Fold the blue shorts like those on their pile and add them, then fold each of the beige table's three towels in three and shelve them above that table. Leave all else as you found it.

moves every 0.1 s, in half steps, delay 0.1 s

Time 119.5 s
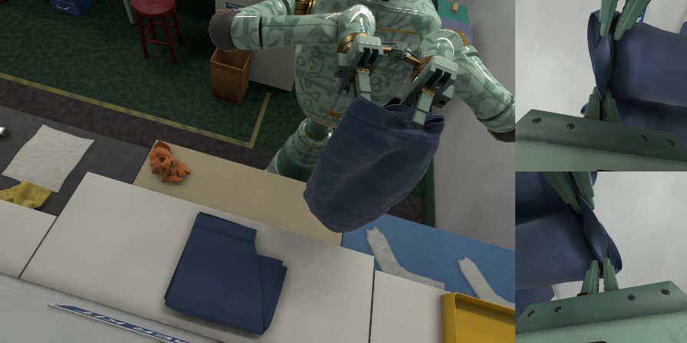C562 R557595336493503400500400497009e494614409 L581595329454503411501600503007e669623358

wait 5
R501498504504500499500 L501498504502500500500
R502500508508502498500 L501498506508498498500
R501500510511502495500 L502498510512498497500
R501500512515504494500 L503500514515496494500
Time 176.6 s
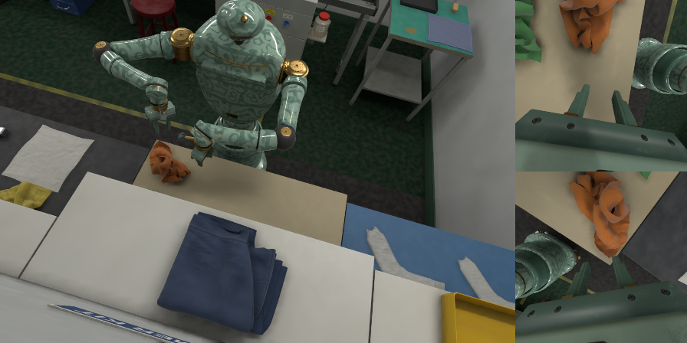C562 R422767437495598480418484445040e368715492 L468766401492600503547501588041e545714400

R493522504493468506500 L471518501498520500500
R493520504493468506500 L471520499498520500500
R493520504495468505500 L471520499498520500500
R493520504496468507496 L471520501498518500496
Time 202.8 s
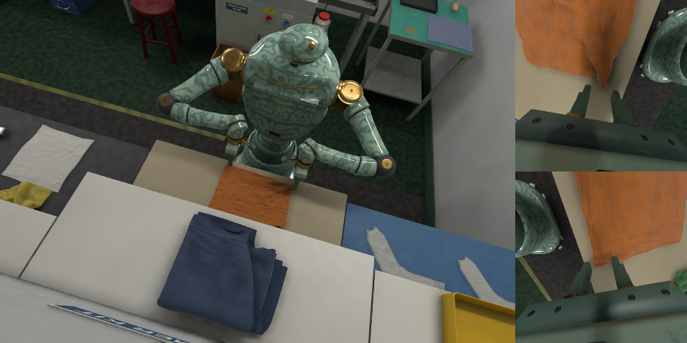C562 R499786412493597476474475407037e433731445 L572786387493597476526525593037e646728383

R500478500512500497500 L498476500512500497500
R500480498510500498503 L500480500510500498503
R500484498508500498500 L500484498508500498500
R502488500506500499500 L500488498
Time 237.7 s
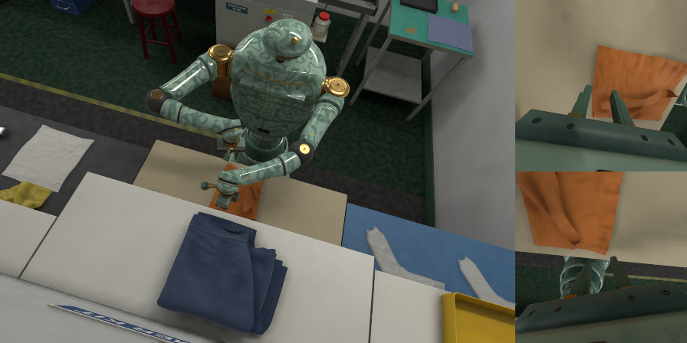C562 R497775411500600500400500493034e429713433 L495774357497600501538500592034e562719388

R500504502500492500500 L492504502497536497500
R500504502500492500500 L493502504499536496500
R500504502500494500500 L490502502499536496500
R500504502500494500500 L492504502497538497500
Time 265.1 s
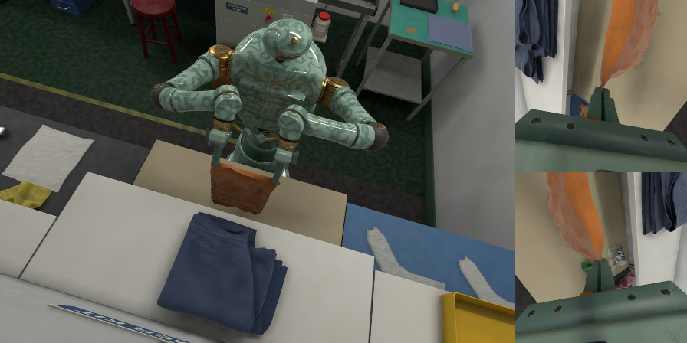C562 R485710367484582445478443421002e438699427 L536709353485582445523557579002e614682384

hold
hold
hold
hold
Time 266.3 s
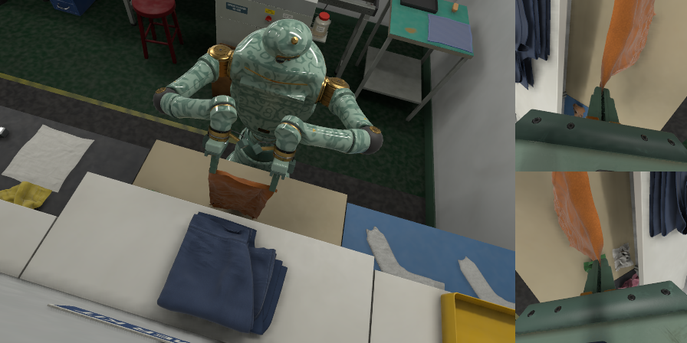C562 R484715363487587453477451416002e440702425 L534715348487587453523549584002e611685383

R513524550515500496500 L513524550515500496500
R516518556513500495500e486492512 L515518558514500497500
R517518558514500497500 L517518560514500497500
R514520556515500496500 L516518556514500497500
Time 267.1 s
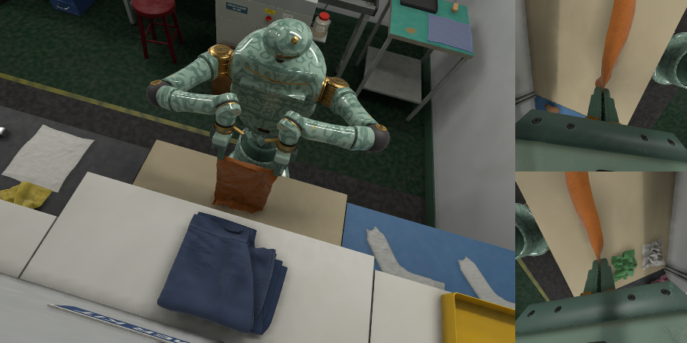C562 R489726384492596472474471408002e434698430 L540726370492596472525529592002e616684384

R512530546514500497500e491514504 L514532546513500495500
R512534546514498497500 L514534546514500497500
R513534544514500497500 L511534545514500497500
R513534544514500497500 L511534545514500497500
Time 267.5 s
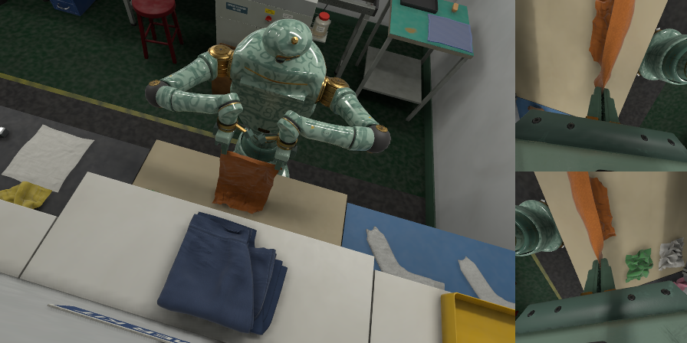C562 R492733394495598481474481405002e432701431 L543733379495598481526519595002e618685384

R511536543514500497500 L513534542514500497500e505522495
R510538541513500495500 L512536540514500497500
R510538539513500495500 L510538541514500497500
R510538539514500497500 L510540541514500497500
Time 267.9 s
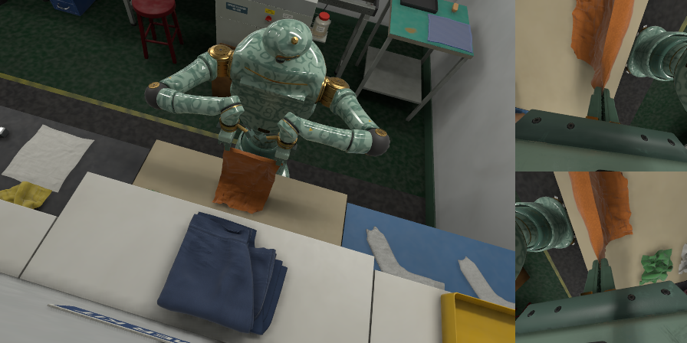C562 R495741403497600491473490404002e431704432 L545741388497600491527510596002e619689383

R512540538514500497500 L510540539514500497500
R512540538514500497500e500536500 L511540536514500497500
R510540539514500497500 L512540538514500497500
R510540539512500497500 L510540539512500497500
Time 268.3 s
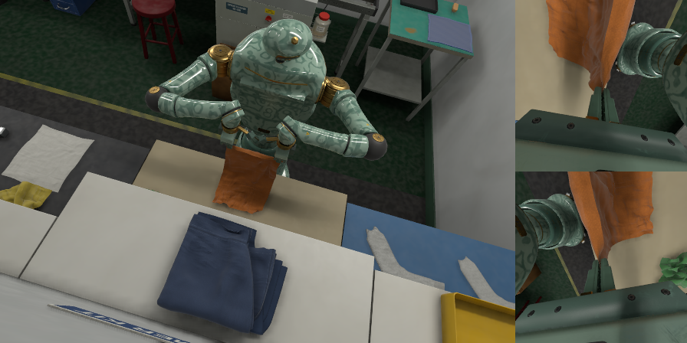C562 R497750411500600500473500404002e430710432 L547750396500600501527500596002e619694382

R511540536512500497500 L509540537510500498500
R511540536510500498500 L509540537510500498500
R509540535510500498500 L511540536510500498500
R508536533509500496500 L511536534510500498500
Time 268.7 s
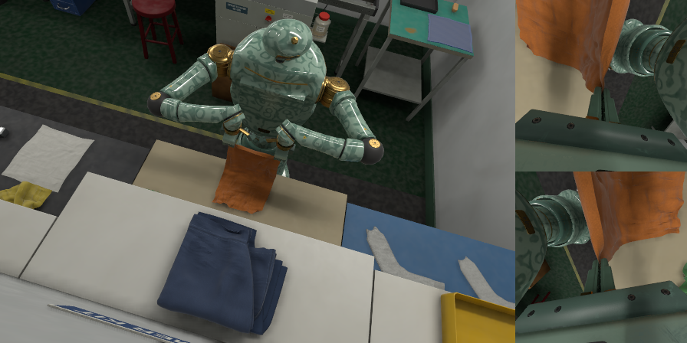C562 R499759419502600509473509404002e430717433 L549759404502600509526491596002e618700381

R507532529507500496500 L507530529508500498500
R505524521506500499500 L505522521506500499500
R504514515 L503516514504500499500
R504506507502500500500 L502508508
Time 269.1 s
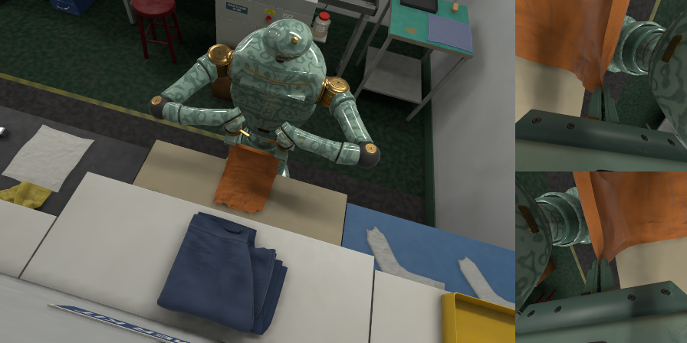C562 R501766425504599515473515405002e430723434 L551766411503599515526485595002e618705380

hold
hold
hold
hold
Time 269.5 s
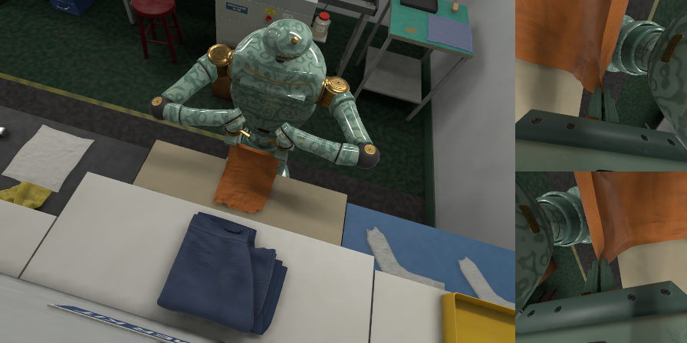C562 R501767425504599515473516405002e430724434 L551767411503599515526485595002e618706380

hold
R498500500 L500498500
R497500497 L499498496 B498500500
R498500492 L498500490 B495500500
R497498488 L497500488 B493500500
R496498485e502508500 L497498486 B491500500
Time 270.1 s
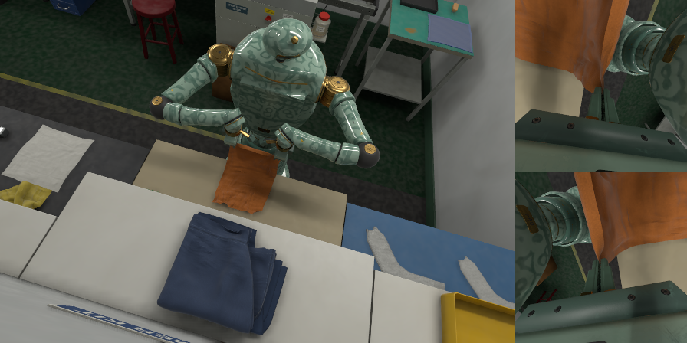C562 R501767425504599515474516405002e430724435 L551767411503599515526484595002e618706381

R495498481 L495498481 B490500500
R495500479 L492500477 B488500500
R494500475 L492500475 B486500500
R494500475 L494500475 B485500500
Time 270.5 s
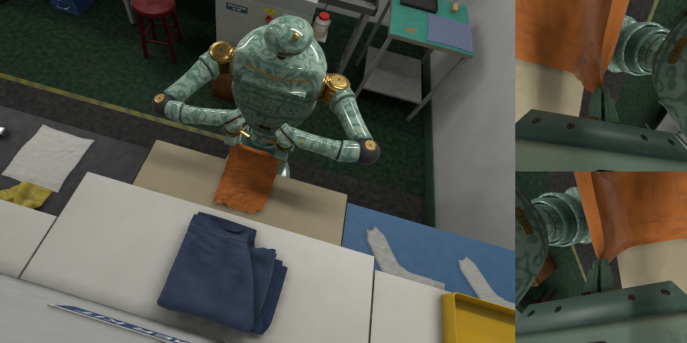C562 R501767425504599515474516405002e431725439 L551767411503599515526484595002e619706385

R493498473 L493498473 B485500500
R491498471 L493498471 B484500500
R490500469 L490500469 B484500500
R493498473 L491500471 B484500500
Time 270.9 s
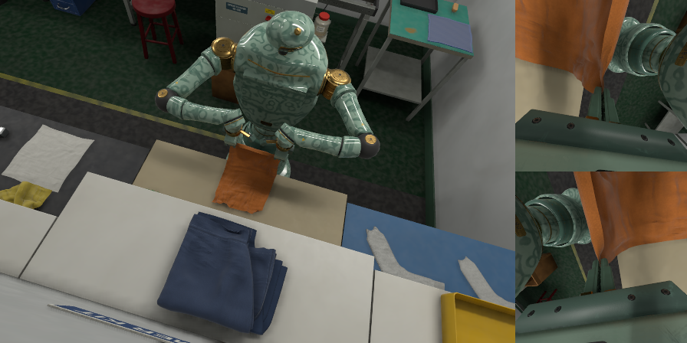C562 R501767425504599515473516405002e433725445 L551767411504599515526484595002e621706391

R494498475 L491498473 B485500500
R494500475 L494500475e496508499 B486500501
R494500477 L495500479e496508499 B488500501
R495500481 L495500481e496506499 B490500500
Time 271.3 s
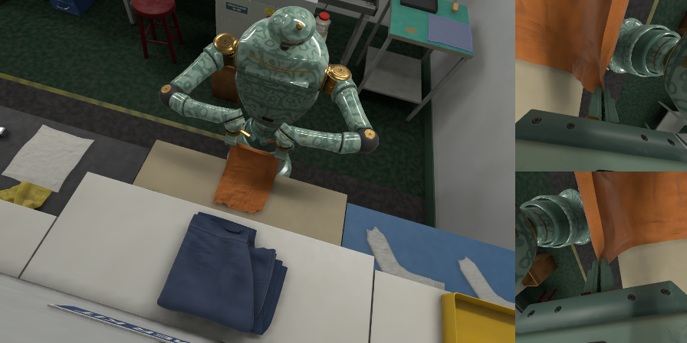C562 R501767426504599515474516405002e436724451 L552767411504599515526484595002e622707397

R496498483 L496498483 B491500500
R495498487 L497498486 B493500500
R498498492 L499500494 B495500500
R499500496 L497500497
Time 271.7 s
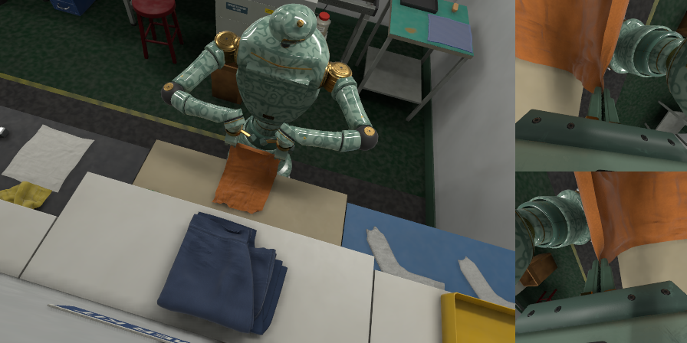C562 R501767426504599515474516405002e438724453 L552766411503599515526485595002e622708401

hold
L500498500
hold
hold
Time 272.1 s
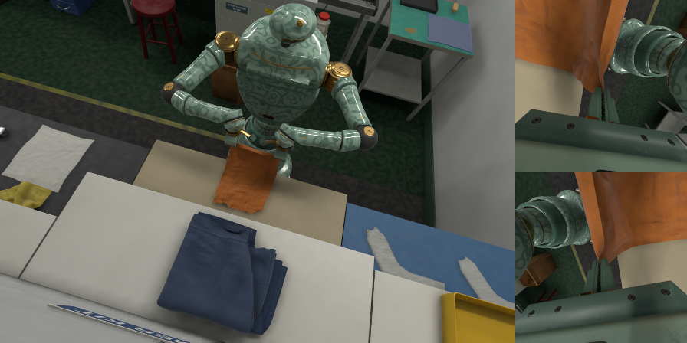C562 R501767425504599515474516405002e438725454 L551767411503599515526485595002e622708401

hold
hold
R502500508 L502500508
R504500517 L506500517
R506502525 L508502525
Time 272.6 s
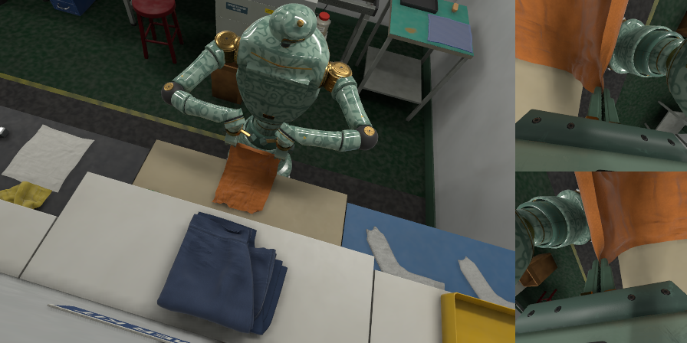C562 R501767426504599515474516405002e438725454 L552767412503599515526485595002e622708401

R507506529 L509504529
R509510527 L509510527501500498500
R508516525 L508516525
R505524521 L505524521
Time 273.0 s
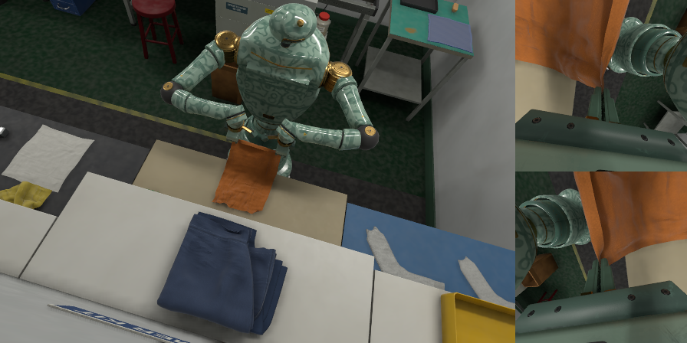C562 R503769432504599515474515405002e437725455 L554768418504599515526484595002e623708402

R504530515 L504530515500502500500
R501532504 L501532504
R498530492 L498530492
R496526483 L496526483
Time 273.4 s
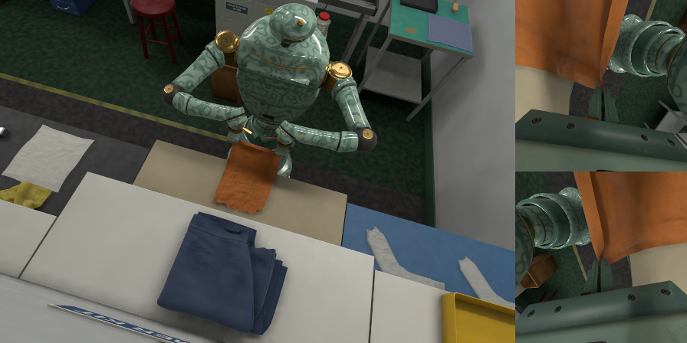C562 R504775434504599515474516405002e437730457 L554775420505599515527484595002e623712402

R494522475e507524502 L494522477
R493516471e508520500 L493516473
R493512471e508512498 L490510469
R492506467e507506496 L490508468
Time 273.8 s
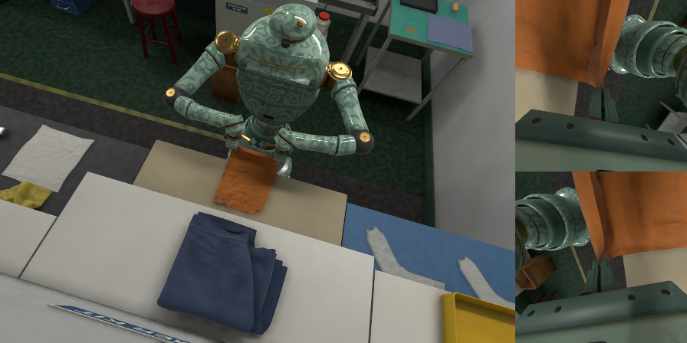C562 R502780428504599515474516405002e438734457 L553779414505599515527484595002e622716402

R490506468 L490508468
R490508468 L492508467
R492510467 L492508467
R492510469 L492510469
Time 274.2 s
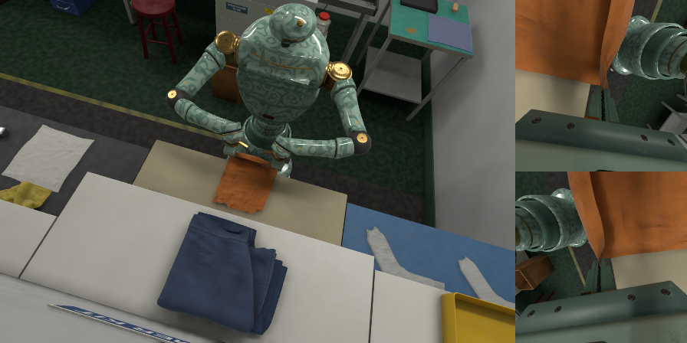C562 R500782421504599515474516405002e440736456 L551781407505599516527484595002e620718401

R493512471 L490512469
R493512473 L491512473
R494510477 L494510477
R496506483 L496508483
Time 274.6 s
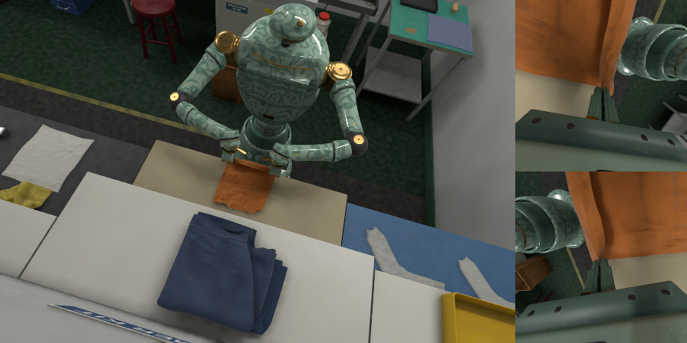C562 R498784415504599515474516405002e443737455 L549784401505599516527484595002e618719401

R498504490 L497506488
R499502496
hold
hold
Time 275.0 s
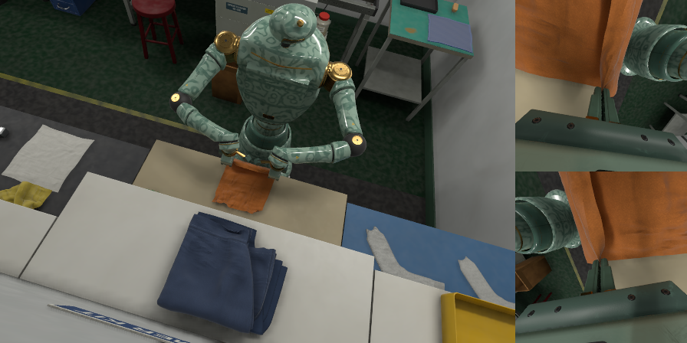C562 R498785413504599515474516405002e444738454 L548785398505599515527484595002e617720401

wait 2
R500504498 L500502498
R499508494 L499506494
R498512490 L498512492
R495514489 L498516490498498500500
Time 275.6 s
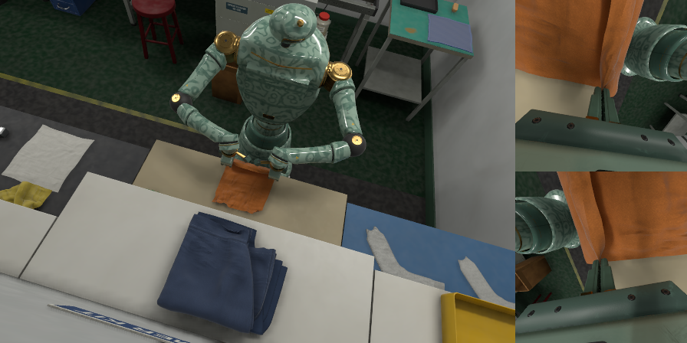C562 R498786412504599515474516405002e444738454 L548786398505599515527484595002e616721401

R495516489 L498518490
R496518491 L497518488
R496522491 L498520490
R498522490e511522503 L498520492
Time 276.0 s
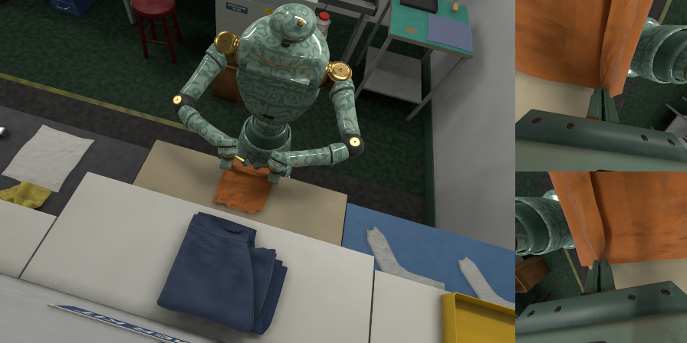C562 R497790410504599515474516405002e445741454 L548790395504599515526485595002e615723401

R498520492 L498518492
R499516496 L499516494
R499512496 L499514496
R500508498 L500510498
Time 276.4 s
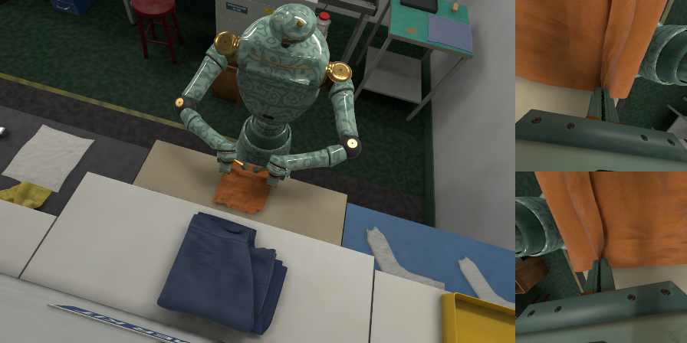C562 R496794408504599515474516405002e447744455 L547794394504599515526485595002e614726402

R500504500
hold
hold
R499500496498502500510 L499498496499500502510
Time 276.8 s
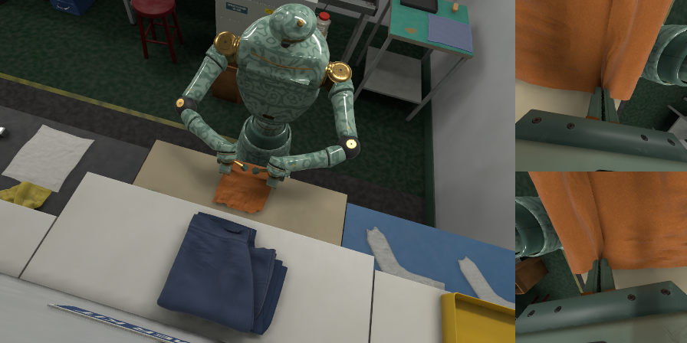C562 R496796407504599515474516405002e448745455 L547795393504599515526485595002e614727402

R496500491496502501521 L499498490497500503521
R495498487494500501500 L498498486494502501500
R496496483494500501504 L496498483494502501504
R495498481494500501500 L493498481494500501500
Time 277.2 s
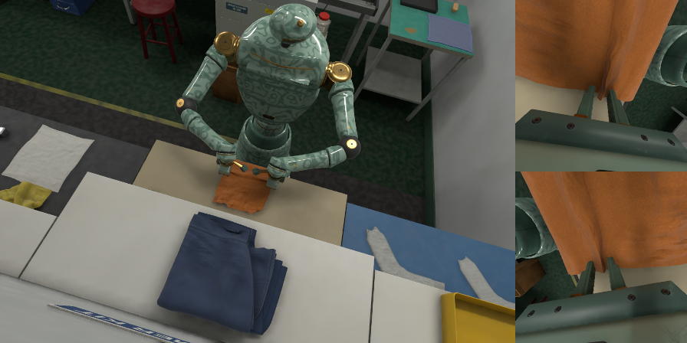C562 R495796405503599512473512405028e448745455 L547795391503599512527488596027e614727402

R495498479492500502503 L493498479494500501503
R495498479492500502500 L495498479492500502500
R495496479492500502503 L495496479492500502503
R495494479492500502500 L495494479492500502500
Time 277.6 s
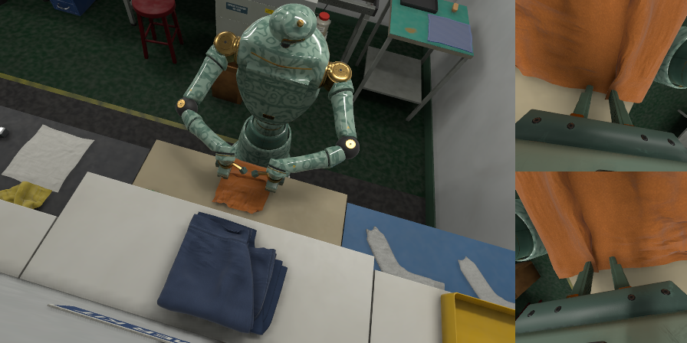C562 R494796400502600507473508404033e449745454 L545795386502600507527493596033e613727402

R493490479492500502500 L493490479492500502500
R494488483494500501500 L494488483493500504500
R497488486494500501500 L497488486495500503500
R498490490494500501500 L498490490496500501500
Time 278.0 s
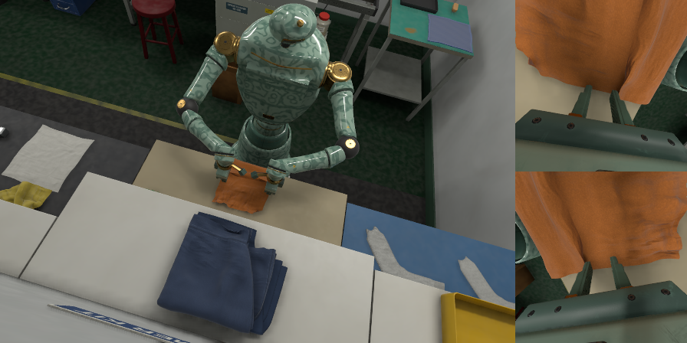C562 R493794396501600503473503404033e450745453 L544793382500600502527498596033e612727402

R498492492496500501503 L498492492496500501503
hold
hold
hold
